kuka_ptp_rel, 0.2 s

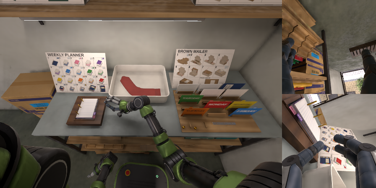R joints -34 13 96 41 -79 -37, 478 260 908, 16 99 -3, 23 -1 97, 19, tips 0 -19 145, 12 17 146, -12 18 147. L joints 2 -22 69 -42 -88 -1, 159 365 460, 9 49 -87, -89 44 16, 126, tips 0 75 145, 12 -74 147, -12 -74 147. Torso joints 524. Base. Head 6 53. Camera 106 8 1522, 60 6 -80, 10 -100 0

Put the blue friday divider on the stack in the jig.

R: PTP_REL {A1 4.41, A2 -5.59, A3 6.36, A4 4.10, A5 -0.40, A6 7.85}
R: GRIP(20.1)
